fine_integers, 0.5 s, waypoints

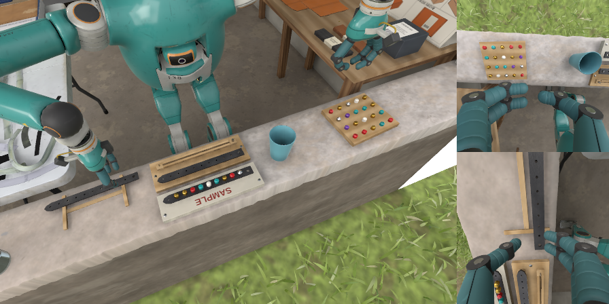R 444 -306 74, -2 1 -100, -100 -2 2, 37, tips 0 -28 146, 12 26 147, -12 26 147. L 486 367 245, 0 0 -100, 0 -100 0, 14, tips 0 16 130, 12 -15 131, -12 -15 131. Base. Camera 901 -101 679, -55 16 -82, 36 93 -5
44431,-30553,7428,22347,-21961,-280,3660,0,-2759,14552,1152,2585,14665,-1152,2638,14669,48568,36740,24486,31411,0,-13,1386,0,1602,12969,1151,-1494,13057,-1151,-1494,13057,0,0,0

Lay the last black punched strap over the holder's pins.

43201,-39070,6385,22408,-21885,-288,3652,0,-2856,14547,1151,2544,14669,-1152,2649,14663,48579,36747,24567,31422,2,-4,1347,0,1595,12978,1151,-1563,13064,-1152,-1563,13064,-26,-16,1
